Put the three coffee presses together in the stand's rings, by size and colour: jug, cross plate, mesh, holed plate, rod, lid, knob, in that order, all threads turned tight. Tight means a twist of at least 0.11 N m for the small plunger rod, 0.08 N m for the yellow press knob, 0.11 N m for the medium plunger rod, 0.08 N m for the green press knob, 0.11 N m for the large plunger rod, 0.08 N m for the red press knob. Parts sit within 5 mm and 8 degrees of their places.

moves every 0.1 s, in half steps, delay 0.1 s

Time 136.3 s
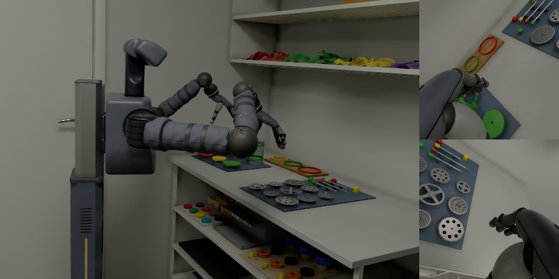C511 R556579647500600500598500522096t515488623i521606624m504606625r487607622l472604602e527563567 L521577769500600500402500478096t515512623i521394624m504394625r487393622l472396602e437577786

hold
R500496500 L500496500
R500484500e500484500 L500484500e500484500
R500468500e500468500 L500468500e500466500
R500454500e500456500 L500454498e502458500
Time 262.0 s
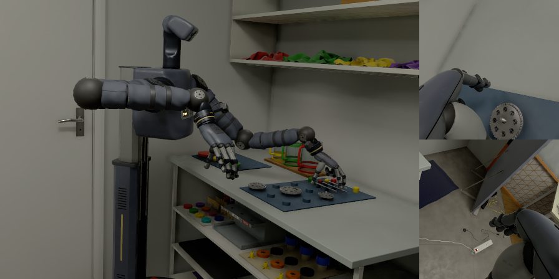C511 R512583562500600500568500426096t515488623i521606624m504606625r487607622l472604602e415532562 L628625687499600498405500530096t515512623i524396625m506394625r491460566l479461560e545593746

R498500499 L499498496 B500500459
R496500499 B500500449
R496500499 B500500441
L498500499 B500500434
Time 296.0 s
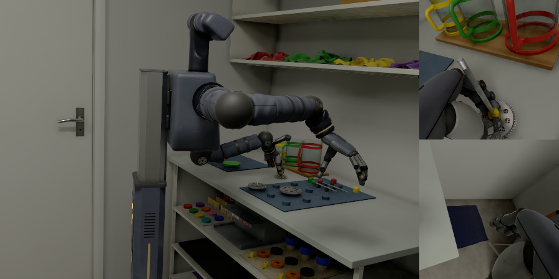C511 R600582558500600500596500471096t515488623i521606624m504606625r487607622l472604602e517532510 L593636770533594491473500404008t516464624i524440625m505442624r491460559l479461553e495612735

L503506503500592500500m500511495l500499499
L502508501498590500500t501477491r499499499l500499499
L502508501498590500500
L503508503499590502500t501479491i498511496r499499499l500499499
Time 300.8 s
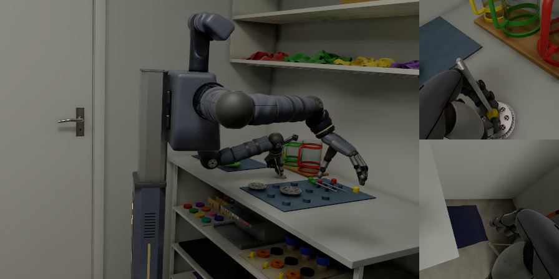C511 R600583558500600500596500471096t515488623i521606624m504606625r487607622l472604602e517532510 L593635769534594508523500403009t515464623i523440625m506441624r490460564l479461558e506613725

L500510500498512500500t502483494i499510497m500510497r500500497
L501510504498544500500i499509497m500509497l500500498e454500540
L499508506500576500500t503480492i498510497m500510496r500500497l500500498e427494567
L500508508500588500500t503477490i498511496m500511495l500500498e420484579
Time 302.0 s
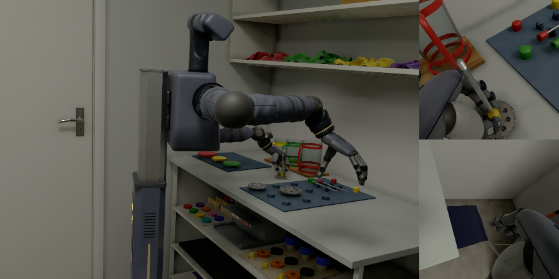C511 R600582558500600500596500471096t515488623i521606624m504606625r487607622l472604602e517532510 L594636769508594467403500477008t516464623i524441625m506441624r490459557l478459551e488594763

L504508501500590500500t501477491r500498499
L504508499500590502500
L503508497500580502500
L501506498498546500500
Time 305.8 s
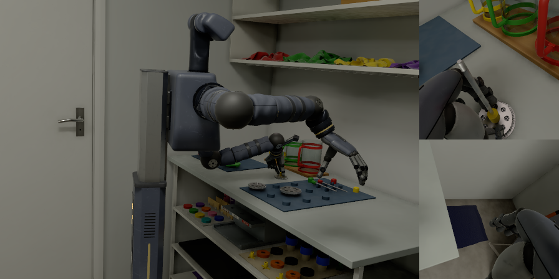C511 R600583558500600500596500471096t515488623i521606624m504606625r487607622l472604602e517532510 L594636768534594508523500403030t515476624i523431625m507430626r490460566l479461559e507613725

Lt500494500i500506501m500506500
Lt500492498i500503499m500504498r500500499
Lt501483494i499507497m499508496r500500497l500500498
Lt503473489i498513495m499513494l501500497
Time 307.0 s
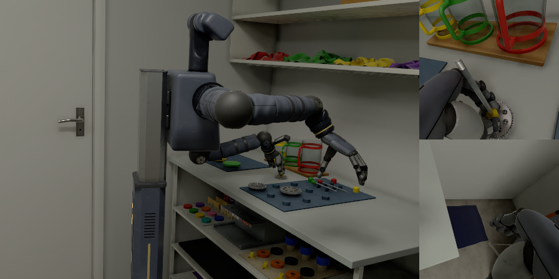C511 R600582558500600500596500471096t515488623i521606624m504606625r487607622l472604602e517532510 L594636768532594488465500406008t515464624i523441625m506441625r491460559l479460553e493611737

L503506503498592500500
L503506503498592500500t502477491r499499499l500499499
L503506503498590500500i499510496
L503506503500590500500e533452545
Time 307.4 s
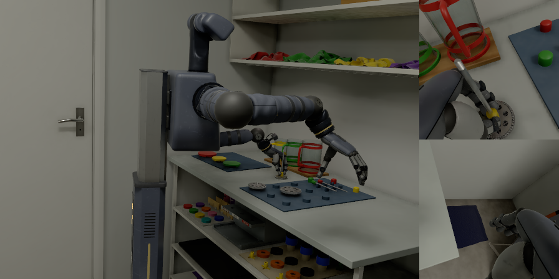C511 R600582558500600500596500471096t515488623i521606624m504606625r487607622l472604602e517532510 L594636768517594471414500449008t516464624i523441625m505441625r490458557l478459551e485599757

L505506503500590500500t501479492i499509497r500498499
L506506501500590500500
L506506501500590500500
L506506499498590500500t501481492i498507497m500510495
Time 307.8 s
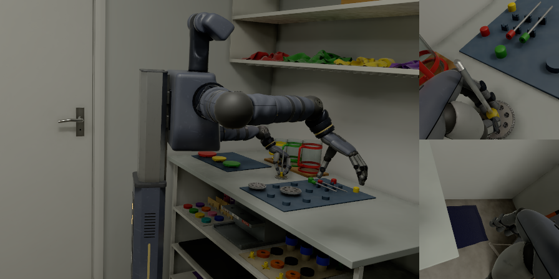C511 R600582558500600500596500471096t515488623i521606624m504606625r487607622l472604602e517532510 L594636769495594467401500513008t516464624i524442625m505441625r490457556l478458551e496590764

L503504497498574500500t500482493
L501504498500540500500i498506498m500510496
Lt500480492i499507497
Lt500479491i499509497m500511495
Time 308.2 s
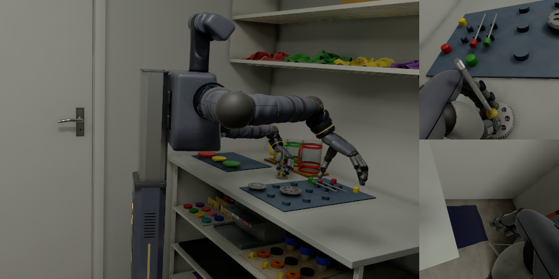C511 R600583558500600500596500471096t515488623i521606624m504606625r487607622l472604602e517532510 L595636769482594471415500553008t516464624i523441625m506441625r490457556l478458551e515584762

hold
Lt500486495i499506498m500508496
L500502498t500497499i499501499m500502499
L500500498t500501500i499498500m500499500
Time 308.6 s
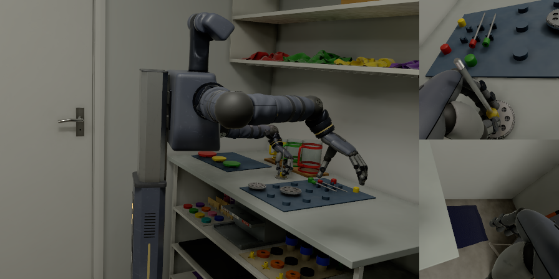C511 R600583558500600500596500471096t515488623i521606624m504606625r487607622l472604602e517532510 L595636769482594471415500553008t515464624i524441625m506440625r490457556l478458551e515584762

L500498500t500503500i500497500m500498500
L500498500500490500500t500503500i500497500m500496500
L498500500500456500500t500506500i500495500m500494500r500501501l500500501
L494500501500424502500t500509500i500493500m500493500r500502504l501502503
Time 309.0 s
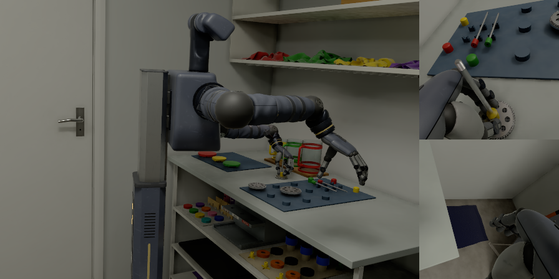C511 R600583558500600500596500471096t515488623i521606624m504606625r487607622l472604602e517532510 L595636768484594470412500547015t515467624i524438625m506437625r490457556l478458551e514584763

L492498502500412500500r500501503l501503504
L494498499500410498500t500505501i500497501r500502506l501502505
L495500495498412499500r500501504l500501504e427540478
L497500495498412500500r500500504l500500503e451554456
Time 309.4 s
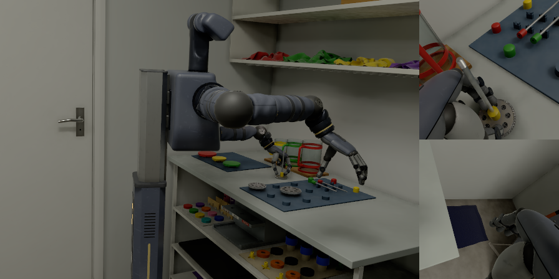C511 R600582558500600500596500471096t515488623i521606624m504606625r487607622l472604602e517532510 L594636769505594467401500483029t515475624i524431625m506431625r490459561l479461556e492591765

L499500494500410500500r500500502
L499498496500410500500r500500502l500500502
L497498497500410500500r500500502
L497500497500408500500r500500502
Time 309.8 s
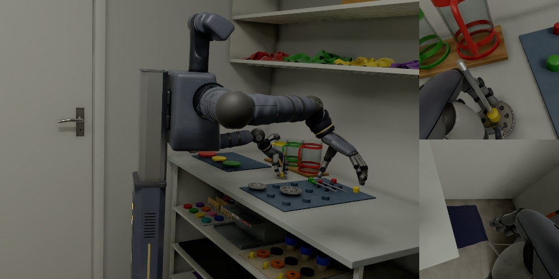C511 R600582558500600500596500471096t515488623i521606624m504606625r487607622l472604602e517532510 L594635768525594477433500426030t515476625i524431626m506431625r490459564l478461559e485602754

L499502494500408500500i500499500
L501502494499410502500r500501501
L502502491499410502500
L502502491500420502500
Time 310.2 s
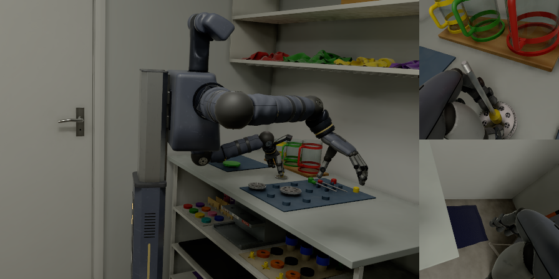C511 R600583558500600500596500471096t515488623i521606624m504606625r487607622l472604602e517532510 L594635768535594498494500400030t515476625i524431626m506431625r490460566l478461559e496612735

L503502493500454502500
hold
L500500498499498502500
hold
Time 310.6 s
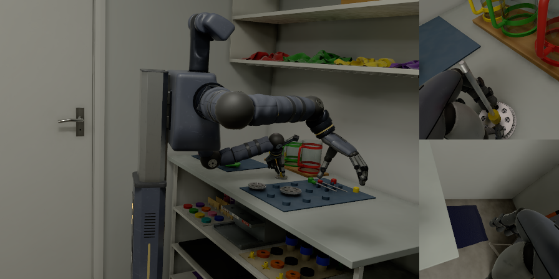C511 R600583558500600500596500471096t515488623i521606624m504606625r487607622l472604602e517532510 L594636768534594508523500403030t515476625i524430626m506431625r490460566l478461559e506613726

hold
Lt500493500i500507500m500505501
Lt500490500i500510500m500508501
Lt500490498i500505499m500503499r500500499l501500499
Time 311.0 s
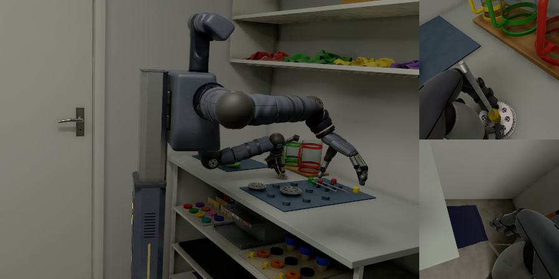C511 R600583558500600500596500471096t515488623i521606624m504606625r487607622l472604602e517532510 L594635768534594508523500403024t515473625i524434626m506433625r490460566l478461559e507613726

Lt500496500i500505500m500504500r499500500l501500500
Lt500496499i500504499m500503499
Lt501487496i499509498m500508498r500499498l500499499
Lt502479492i498512496m500511496r500500497l500500497
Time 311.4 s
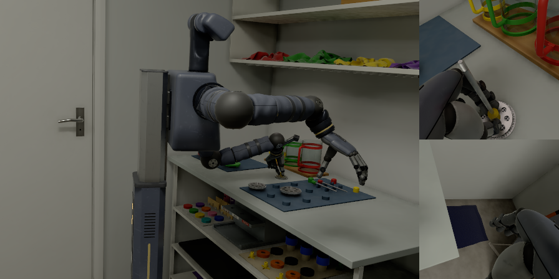C511 R600583558500600500596500471096t515488623i521606624m504606625r487607622l472604602e517532510 L594635768533594508523500403012t515466624i524440626m506439625r490460566l479461559e507613726

Lt502486495i498508497m500506497l501500497
L500502500t502485495i498508497m500507497r500500497l501499497
L500506502t502485494r500500497l501499498
L500508502500512500500i499509497l500500498
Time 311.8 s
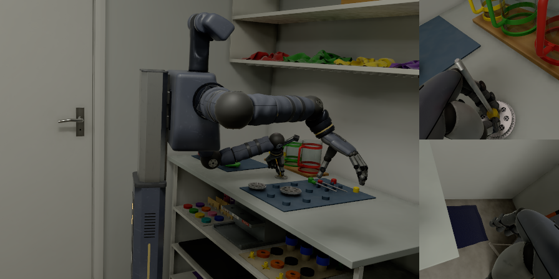C511 R600583558500600500596500471096t515488623i521606624m504606625r487607622l472604602e517532510 L594636768534594508523500403009t515464624i523441625m506440624r490460562l479460556e507613726

L499508504500544500500t503484494m499508497r500500497l500500498e453500538
L499506506500576500500t503481493i498510497m499509496l500500498e427494567
L500506508500588500500t503478491i498511496m499510495r500499497l500499498
L500506508498590500500t503476490m500511495l500499498
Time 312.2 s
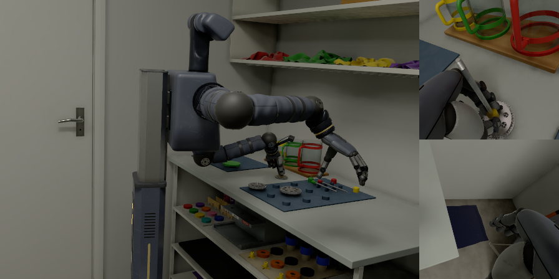C511 R600583558500600500596500471096t515488623i521606624m504606625r487607622l472604602e517532510 L594636768534594495484501401008t516464623i524442625m505441624r490460559l479460553e498613733

L501506506498592500500r500499498
L503506503500592500500t502477490r500499498l500499499
L505508503500590500500l500499499
L503508503498590500500t502478491r500499499
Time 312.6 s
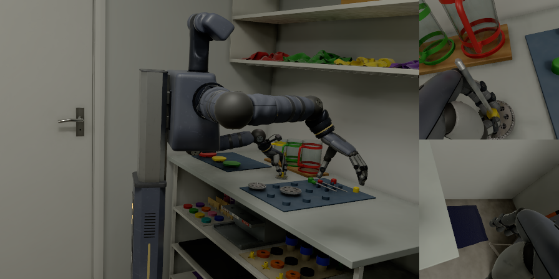C511 R600583558500600500596500471096t515488623i521606624m504606625r487607622l472604602e517532510 L595636768523594475426500433007t515464623i524442625m506440624r490459557l478459551e486604751

L503508503498590500500
L505508505500590500500t502480492i497510496m499511495r500498499
L505506503500590500500i497509496
L504506501500590500500
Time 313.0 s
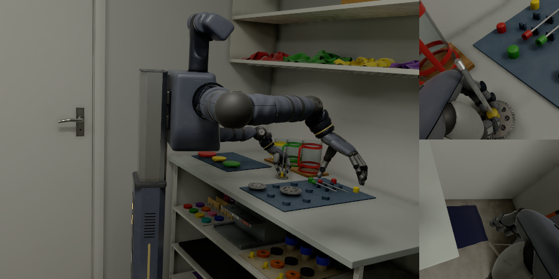C511 R600582558500600500596500471096t515488623i521606624m504606625r487607622l472604602e517532510 L595636769502594466400500493008t516464623i524442625m506440624r490457556l478458551e491592764

L506508501500590500500i498510496
L504506499500580500500t502478491i498511496m500511495
L501506498500548500500t502477490
hold
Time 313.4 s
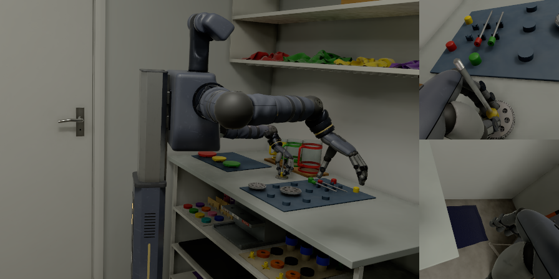C511 R600583558500600500596500471096t515488623i521606624m504606625r487607622l472604602e517532510 L595636769483594471414500551008t516464623i523441625m505441624r490457555l478458551e513585763

hold
L498502499t501480491m500510495
Lt500491497i499505498m500505498
L500500500t500501500i500499500m500500499
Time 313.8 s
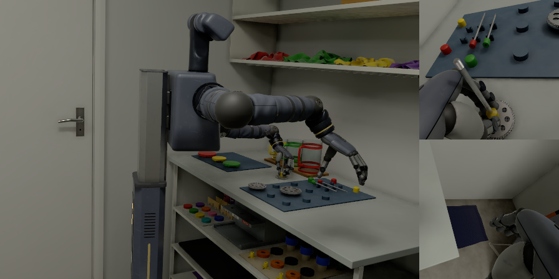C511 R600582558500600500596500471096t515488623i521606624m504606625r487607622l472604602e517532510 L595636769483594471415501553008t515463623i523441625m505440624r490457555l478458551e516583762

L500498500500494502500t500502500i500498500m500498500
L498500500500462502500t501503500i500497500m500497500
L497500503500428500500t501504500i500497500m500496501
L492500502500414500500t500508501i500492500m500491501r500501502l500501501
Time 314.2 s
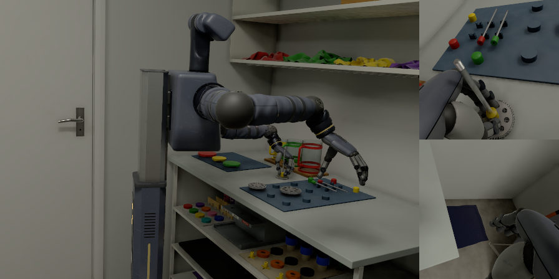C511 R600583558499600500596500471096t515488623i521606624m504606625r487607622l472604602e517532510 L595636768487594469407499536013t516466623i523438625m505438624r490457555l478458551e511585763

L494498499500412498500t499508501m500494501r500502506l501502505e402528505
L497498495498412499500m501496500r500502504l500502504e422540482
L499498494498410499500m501499500r500503504l501502504e446550462
L499500494500410500500t500502500r500502504l500501504
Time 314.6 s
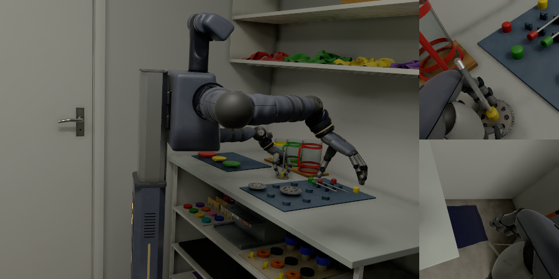C511 R600582558500600500596500471096t515488623i521606624m504606625r487607622l472604602e517532510 L595636768510594467404500471028t515474624i523431625m506431625r490459560l478460555e490593763

L497500495500410500500i501500500
L497500497500410500500
L497500497500410500500r500500502l501500502
L499500494500410502500
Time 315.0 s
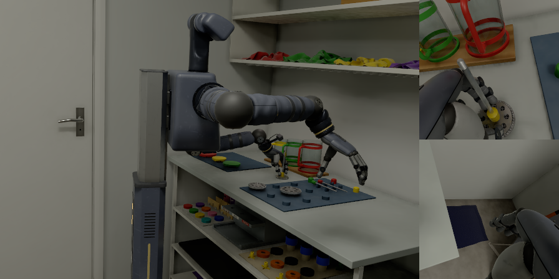C511 R600582558500600500596500471096t515488623i521606624m504606625r487607622l472604602e517532510 L595636768529594481443501418030t515476624i524431625m506431625r490461564l478461558e487605750

L501502494499408502500
L503502493499408502500r500499501
L502502491500416502500
L502502491500448502500
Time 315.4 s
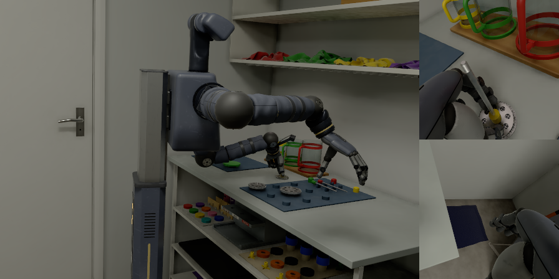C511 R600583558500600500596500471096t515488623i521606624m504606625r487607622l472604602e517532510 L595635768535594502507500400030t515476624i524431625m506431625r491460565l479461560e500613731

hold
L500500498499496502500
hold
hold
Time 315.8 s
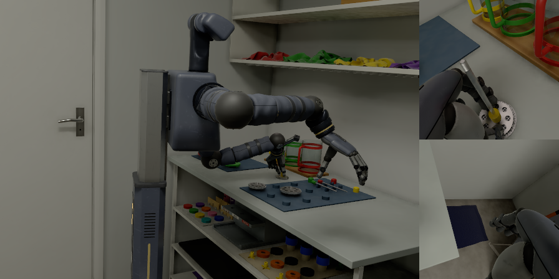C511 R600582558500600500596500471096t515488623i521606624m504606625r487607622l472604602e517532510 L595635768534594508523500403030t515476624i524431625m506431625r491460566l479461560e507613726

Lt500497500i500504500m500504500
Lt500489500i500511500m500511500
hold
Lt500494499i499503499m500502499l500500499
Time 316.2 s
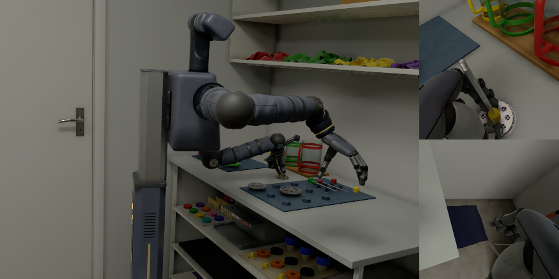C511 R600583558500600500596500471096t515488623i521606624m504606625r487607622l472604602e517532510 L595635767533594508523500403018t515470624i524437625m506437625r491460566l479461560e508613726

Lt501485495i498507497m499506497r500500497l500500498
Lt502481493i498509497m499507496l500500497
L500500500t502488496i499508498m500506498l501500497
L500504502t502487496i499508498m500507498r500500497
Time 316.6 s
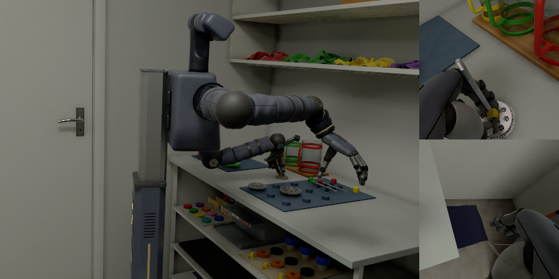C511 R600583558500600500596500471096t515488623i521606624m504606625r487607622l472604602e517532510 L595636767533594508523500403009t514464623i523440625m506440624r491460563l479461557e508613726

L501508504500506500500t503485495i499509497m500508497l501499498
L501508504500538500500r499500497l500500498
L499508506500572500500t502481493i498509497m499509496r499500497l500500498e430498560
L500508508500588500500t502479491i498510496m499510495l500500498e420486581
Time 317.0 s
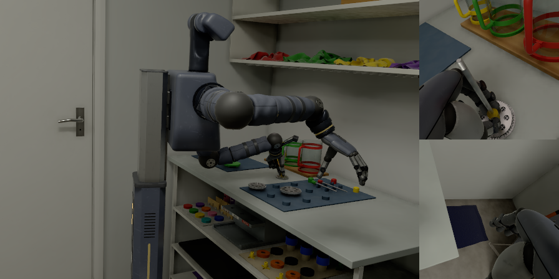C511 R600583558500600500596500471096t515488623i521606624m504606625r487607622l472604602e517532510 L595636768534594502504500400009t515465623i524441625m506441624r490460560l479461555e504613728

L500508508498590500500t502476490i497511496m499512495r500499497l500499498e428472587
L501506506498590500500l500499498e441458588
L503508503500592500500i498511496
L503508503500592500500r500499499l500499499
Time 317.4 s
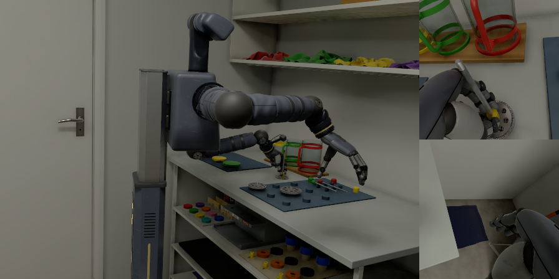C511 R600582558500600500596500471096t515488623i521606624m504606625r487607622l472604602e517532510 L595636768528594480441500419008t515464623i523441625m505441624r490459557l479460552e489607746

L503508503499590502500
L503508503499588502500
L503508503498586500500r500499499l500499499e542462531
L505508503500586500500
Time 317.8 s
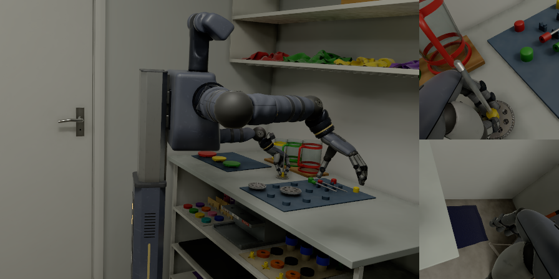C511 R600582558500600500596500471096t515488623i521606624m504606625r487607622l472604602e517532510 L595636768509594467404499473008t515464623i524442625m505441624r490459557l478459551e489594762

L506508501500590500500
L506508499498590500500
L506508499498586500500
L503506497500558500500
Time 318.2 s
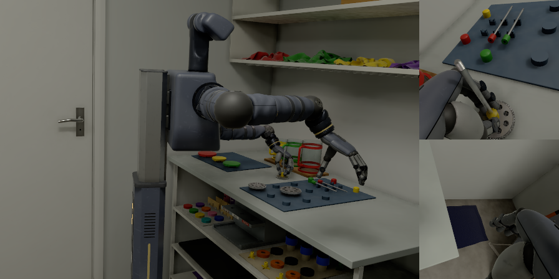C511 R600582558500600500596500471096t515488623i521606624m504606625r487607622l472604602e517532510 L596636769487594468407500537008t515464623i524442625m505441624r490458556l478458551e507587763

L500506498500524500500
L498506499
Lt503478491m500513494r499499500
Lt502481493i498509497m500511495
